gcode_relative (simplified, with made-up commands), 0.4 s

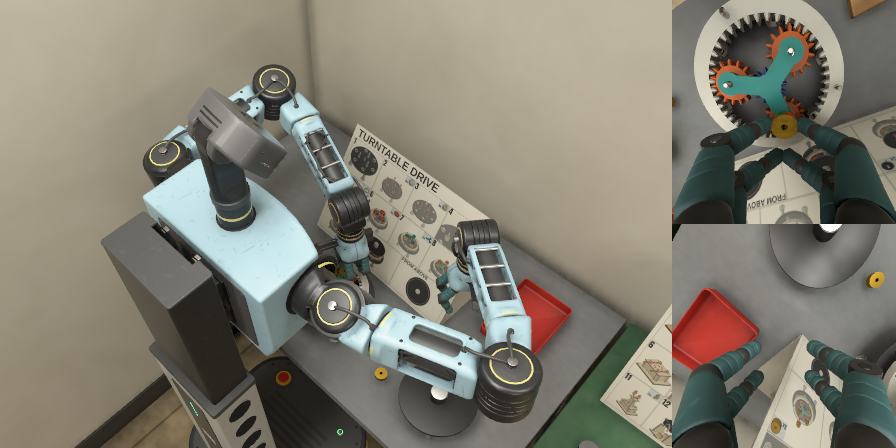R 363 -296 150, 0 0 -100, -71 70 0, 46, tips 19 -31 131, 19 31 131, -19 31 131, -19 -31 131. L 281 -51 111, 1 -1 -100, 45 90 -1, 20, tips 18 18 130, 19 -18 131, -19 -7 127, -19 5 126. Base. Camera -287 -620 1310, 42 45 -79, 70 -71 -4

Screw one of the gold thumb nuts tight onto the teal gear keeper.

T1 G91 G1 X0.0 Y0.0 Z0.0 A0.0 B0.0 C0.0 S45.9
T2 G91 G1 X-12.2 Y-6.2 Z0.0 A0.2 B-0.2 C-47.7 S5.9
